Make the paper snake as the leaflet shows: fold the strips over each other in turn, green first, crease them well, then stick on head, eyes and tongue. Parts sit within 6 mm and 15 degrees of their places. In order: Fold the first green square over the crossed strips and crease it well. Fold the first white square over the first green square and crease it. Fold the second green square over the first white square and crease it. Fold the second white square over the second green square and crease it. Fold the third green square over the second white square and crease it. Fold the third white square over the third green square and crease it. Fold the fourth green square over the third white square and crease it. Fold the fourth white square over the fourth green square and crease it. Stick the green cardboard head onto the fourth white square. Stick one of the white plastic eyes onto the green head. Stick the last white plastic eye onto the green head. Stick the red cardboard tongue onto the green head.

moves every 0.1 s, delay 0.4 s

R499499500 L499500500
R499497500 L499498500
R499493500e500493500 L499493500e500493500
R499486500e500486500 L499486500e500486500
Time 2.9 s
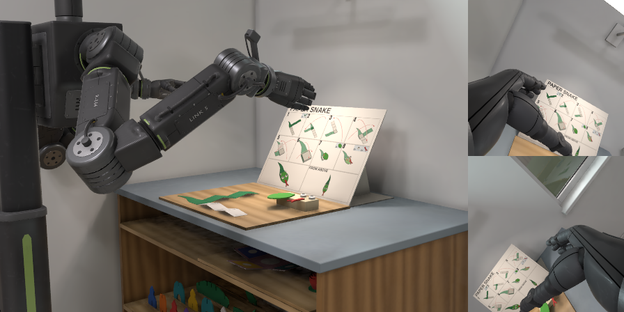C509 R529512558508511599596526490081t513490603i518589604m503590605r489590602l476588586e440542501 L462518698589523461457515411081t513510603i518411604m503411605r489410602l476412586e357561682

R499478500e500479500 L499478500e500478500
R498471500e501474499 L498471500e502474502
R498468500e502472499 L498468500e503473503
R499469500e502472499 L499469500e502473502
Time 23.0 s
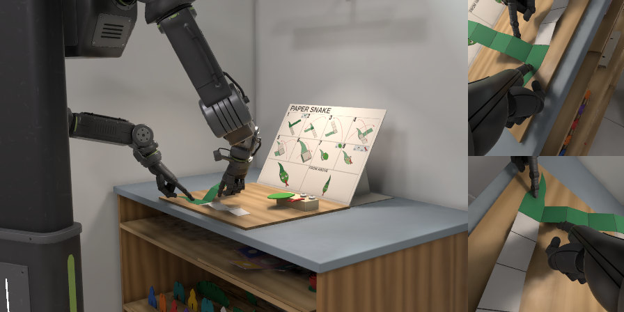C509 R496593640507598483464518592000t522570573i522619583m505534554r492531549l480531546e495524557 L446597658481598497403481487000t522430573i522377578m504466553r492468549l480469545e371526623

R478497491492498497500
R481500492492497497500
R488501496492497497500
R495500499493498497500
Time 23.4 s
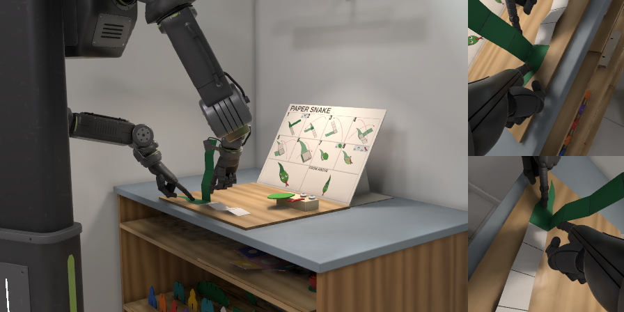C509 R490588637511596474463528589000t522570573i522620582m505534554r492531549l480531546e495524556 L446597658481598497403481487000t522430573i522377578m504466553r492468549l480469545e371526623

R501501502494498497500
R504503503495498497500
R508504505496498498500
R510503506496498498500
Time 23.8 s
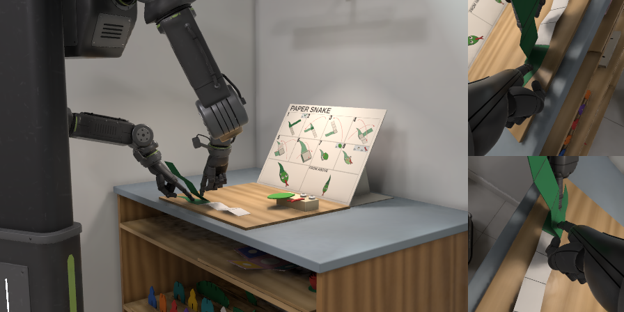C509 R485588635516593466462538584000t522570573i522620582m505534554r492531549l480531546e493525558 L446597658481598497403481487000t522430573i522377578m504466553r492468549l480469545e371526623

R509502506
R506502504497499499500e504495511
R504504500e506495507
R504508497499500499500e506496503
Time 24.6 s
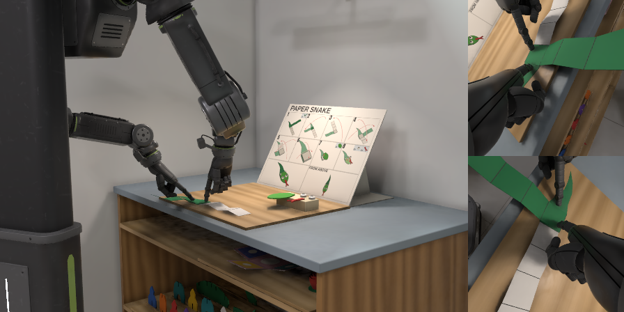C509 R489590637520588458461547579000t522570573i523621581m505534554r492531549l480531546e494523566 L446597658481598497403481487000t522430573i522377578m504466553r492468549l480469545e371526623

L503489496500498501500
L500488491500496501500
L499493484500495500500
R500505497 L500499482500495500500
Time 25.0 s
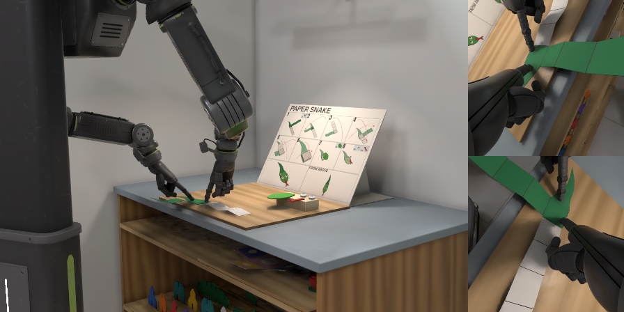C509 R490592635519590461460544581000t522570573i524626574m505534554r492531549l480531546e495522564 L446596658480598498403480487000t522430573i522378579m504466553r492468549l480469545e371526623

L500505485499496500500
L498507491
L497508496
L496508498
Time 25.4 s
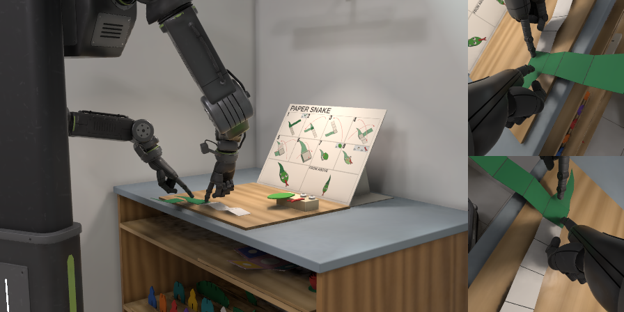C509 R491592635518590462460543581000t522570573i525626573m505534554r492531549l480531546e496522564 L447593654480598497404480483000t522430573i522379581m504466553r492468549l480469545e370526621

L497506499
hold
hold
hold
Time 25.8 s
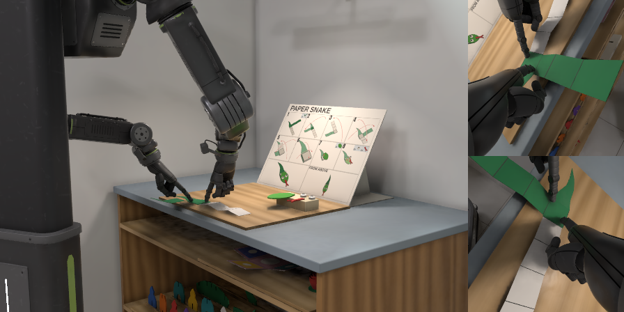C509 R491592635518590461460543581000t522570573i524626573m505534554r492531549l480531546e496522564 L446595651480598495404479480000t522430573i522379581m504466553r492468549l480469545e369528618

hold
hold
hold
hold
hold
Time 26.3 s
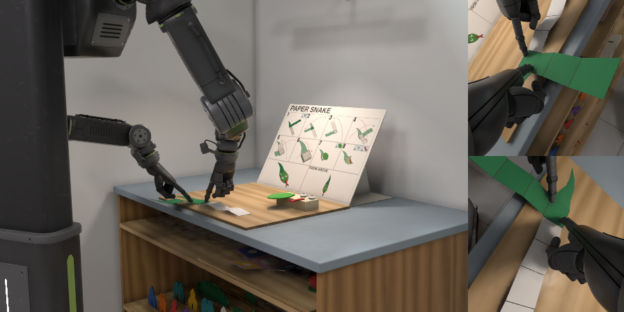C509 R491592635519590461460543581000t522570573i524626573m505534554r492531549l480531546e496522564 L446596651481598496404480480000t522430573i522377579m504466553r492468549l480469545e368528618

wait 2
R499501501
R497497504
R496493506
R495490506497502498500
R492489499500507498500 L499501500
R489490490504513499500
R487490480508518500500
R485492474510520501500
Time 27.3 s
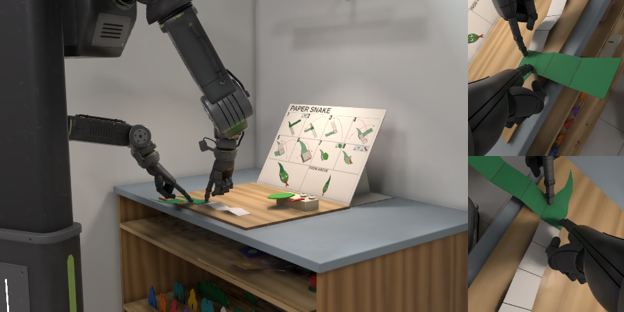C509 R490591636519590460460544580000t522570573i524623578m505534554r492531549l480531546e495522565 L446596651481598495404480480000t522430573i522377579m504466553r492468549l480469545e368528618

R482496469510521501500
R479502466510521501500
R477506465510520501500
R477509465510520501500
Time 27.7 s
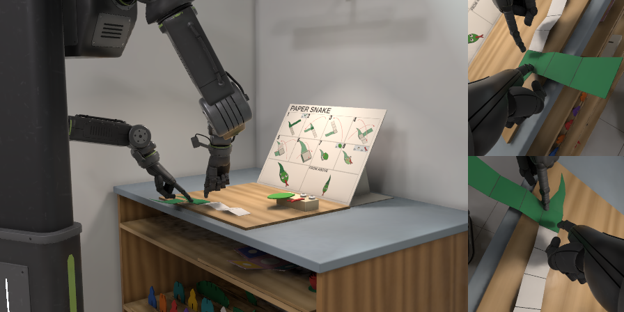C509 R486587634514591462473540587000t522570573i522620581m505534554r492531549l480531546e495524560 L446596651481598495404481480000t522430573i523377579m504466553r492468549l480469545e368528618

R481513470510520501500
R486516476510521501500
R490520484510521501500
R492520491510520501500
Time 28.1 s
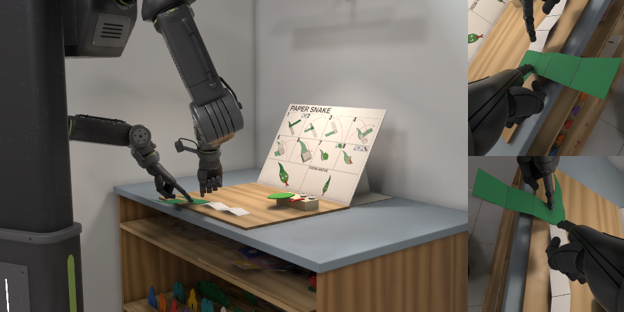C509 R479588623505596471495529595000t522570573i522620581m505534554r492531549l480531546e491526543 L446596651481598495404480480000t522430573i522377579m504466553r492468549l480469545e368528618

R495515498507518500500
R497508505504516500500
R500503509501514500500
R501500511500512500500
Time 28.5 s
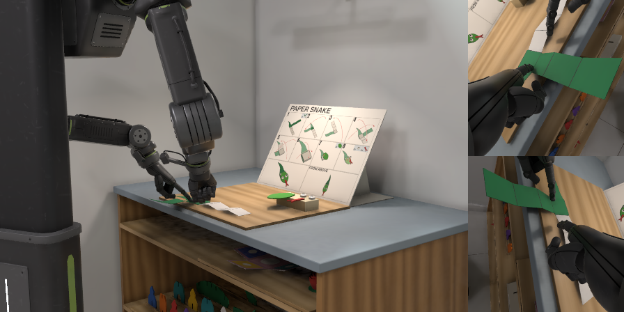C509 R474593616498598482518518597000t522570573i522620581m505534554r492531549l480531546e481527530 L446596651481598495404480480000t522430573i522377579m504466553r492468549l480469545e368528618

R502493508498507500500
R502486505496502501500
R502481506494494502500
R502479509493488502500
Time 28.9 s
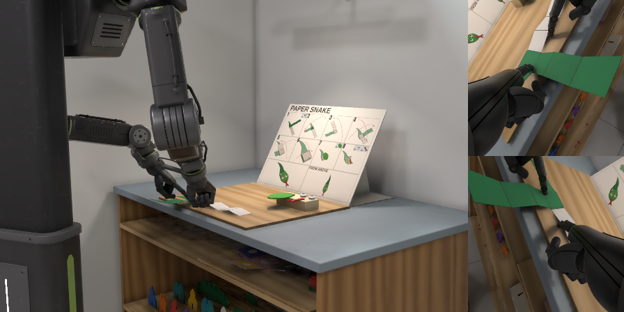C509 R473596618495599487534514593000t522570573i523620581m505534554r492531549l480531546e471529529 L446596651481598495404480480000t522430573i522377579m504466553r492468549l480469545e368528618

R502482514492483502500
R503484519492480502500
R503489524491479502500
R504492526491478502500
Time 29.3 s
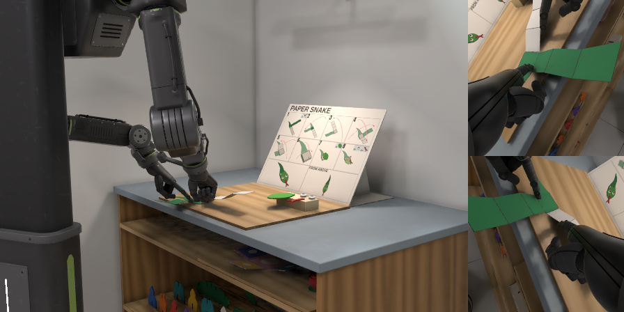C509 R474592620493598482536519591000t522570573i523620582m505534554r492531549l480531546e471530532 L446596651481598495404480480000t522430573i522377578m504466553r492468549l480469545e368528618

R505496525491478501500 L499499500
R507499522491478500500 L500498500
R509500517492479500500 L501496500
R511499511493479500500 L500493499500499501500
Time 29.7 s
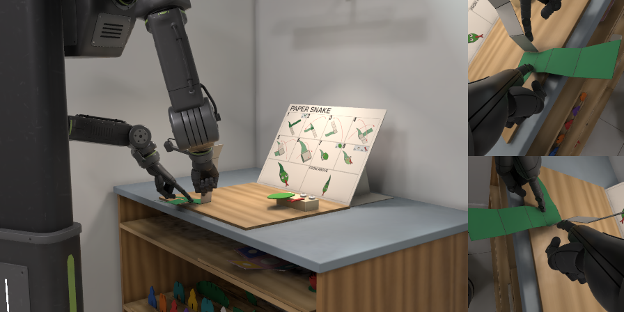C509 R475588627496596472515528595000t522570573i522620582m505534554r492531549l480531546e479530541 L446596651481598495404480480000t522430573i522377578m504466553r492468549l480469545e368528618

R515500507494479499500 L491490494500496501500
R519502505495480499500 L482488490501493500500
R522504503496481499500 L479491491501493500500
R522503501496484499500 L482495495501495499500
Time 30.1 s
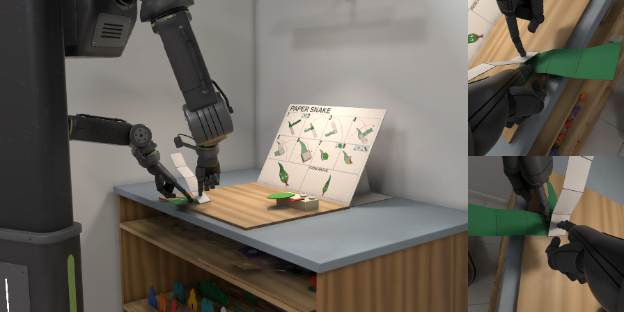C509 R478587633504592462491538592000t522570573i522620582m505534554r492531549l480531546e486528554 L446595652480598495404480480000t522430573i522378580m504466553r492468549l480469545e368528618

R516502499497489499500 L486498498500497498500
R510501499497494499500e510494507 L489500499500498498500
R505505497e509495504 L492502499501498498500
R503508495e508496501 L495504497501498498500
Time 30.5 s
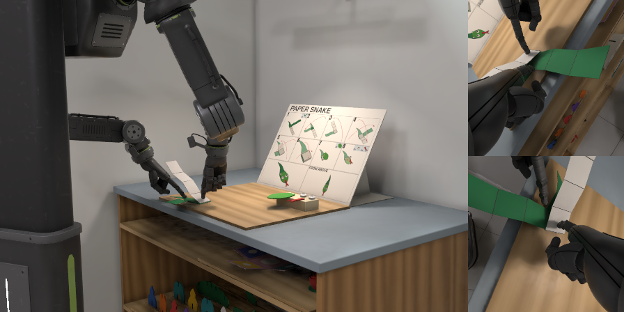C509 R485588635514590459470544585000t522570573i522620581m505534554r492531549l480531546e491525561 L441592649481598495406480474000t522430573i522379581m504466553r492468549l480469545e363529615

R502511493e504498498 L496507496501498498500
R503513491 L497510496501498498500
L498510498501498497500
R501509495 L499509499501498498500
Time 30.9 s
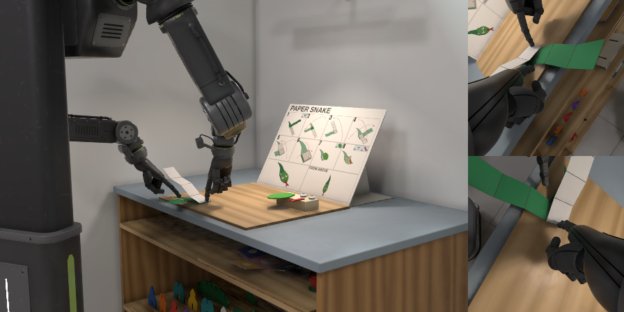C509 R489589635518588457464547581000t522570573i523621581m505534554r492531549l480531546e495523563 L438592649483598495406482471000t522430573i522379581m504466553r492468549l480469545e358529614

hold
L500503500500499499500
hold
hold
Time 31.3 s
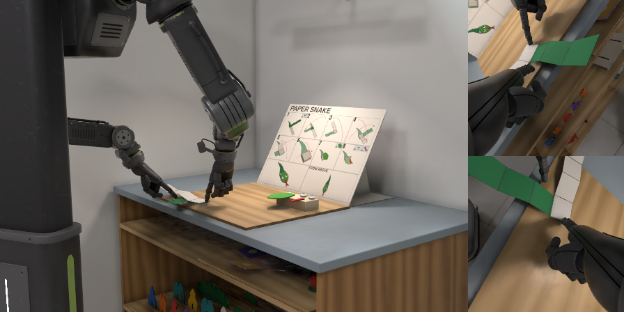C509 R490592633517590460464544582000t522570573i523626573m505534554r492531549l480531546e496522562 L437595648486599496406485469000t522430573i522379581m504466553r492468549l480469545e358530612

hold
hold
hold
hold
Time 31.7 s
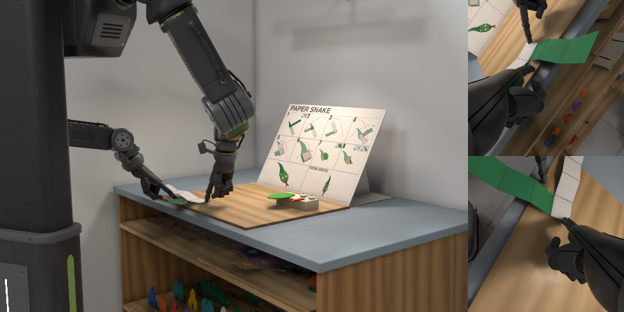C509 R490592633517590460464543583000t522570573i523627573m505534554r492531549l480531546e496523561 L437596648487599496406486468000t522430573i522379581m504466553r492468549l480469545e358530611

L500500501
hold
hold
L500500500
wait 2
L500492500500500501500
L500484500499500502500
L502480500499499503500
L505482501499499503500
L516491503499499503500
L527500505
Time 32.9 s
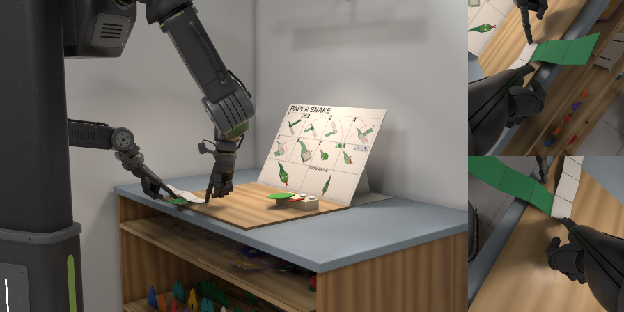C509 R490592633516590460464543583000t522570573i523627573m505534554r492531549l480531546e496523561 L438595648486599495407486468000t522430573i522379581m504466553r492468549l480469545e358530611

L532506505499499503500
R500505498 L529509504
L517510502499500502500
L506510500
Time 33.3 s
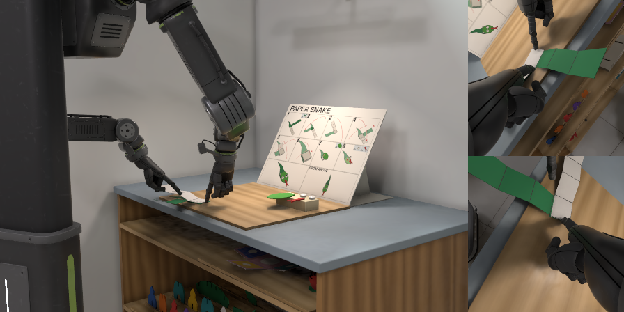C509 R490592633517590460464543583000t522570573i523627573m505534554r492531549l480531546e496523561 L439590648484598494407483467000t522430573i522379581m504466553r492468549l480469545e359530612

L498511499
R498504498 L495510498
R497500501
R496496505 L497505499
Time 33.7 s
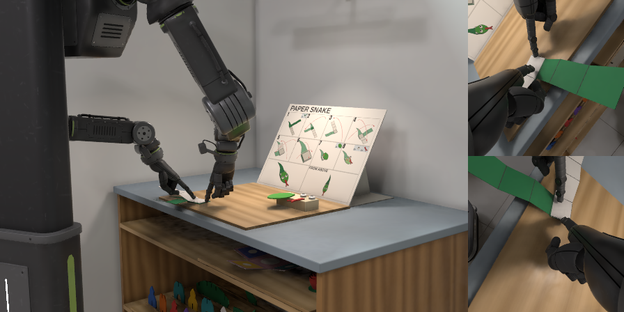C509 R490592633516590461463543583000t522570573i523627573m505534554r492531549l480531546e496523561 L449593650481598493408479466000t522430573i522379581m504466553r492468549l480469545e370529614

R495492508
R495490509
R496490507
R497492504e505495507
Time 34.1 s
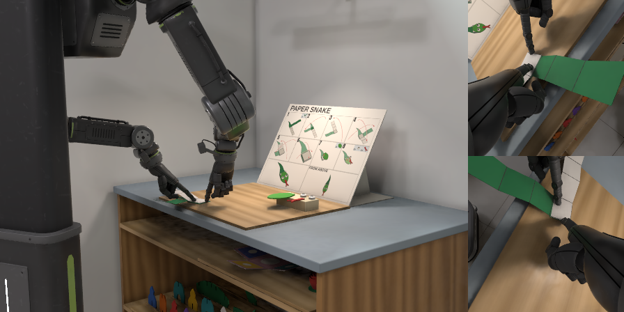C509 R489591633517590460464543582000t522570573i522626574m505534554r492531549l480531546e496523561 L448596649481598493408480467000t522430573i522376578m504466553r492468549l480469545e370529614

R501495504499496499500e510492509
R504497505500492499500e510491510
R506498507500488500500
R506499507500488500500
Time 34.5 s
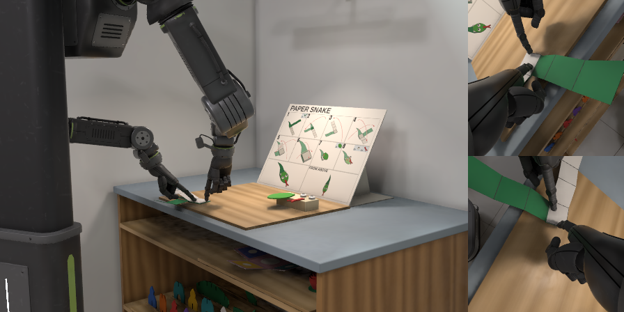C509 R488589636518589457464546581000t522570573i522621581m505534554r492531549l480531546e496522564 L448596649482598493408481467000t522430573i522376577m504466553r492468549l480469545e370529614

R504501506500491500500
R502504502
R502507498
R503510494
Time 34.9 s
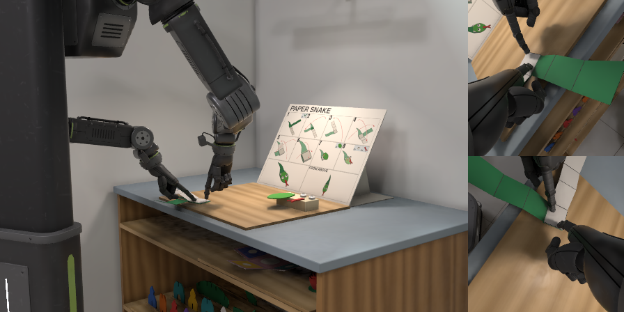C509 R490588638522588459457547577000t522570573i522620581m505534554r492531549l480531546e499520567 L448596649482598493408481466000t522430573i522376577m504466553r492468549l480469545e370529614

R504512492
R505513491 L499501499
R504511492 L501496500
R503509494 L503490502
